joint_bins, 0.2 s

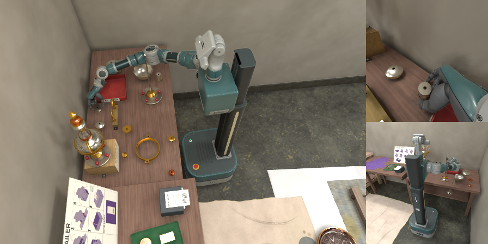R joints 70 37 -75 50 110 -48 -11, 716 -187 745, -12 45 -89, 96 28 1, 33, tips 15 14 124, 15 80 126, 7 44 74, -10 40 66, -21 39 58. Torso joints 553. Base. Camera 351 858 2165, -9 -51 -86, -99 17 0

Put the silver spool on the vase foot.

128 128 128 128 128 128 128 67 128 130 128 128 126 128 128 128 128 128 128 128 128 128 128 128 128 128 128
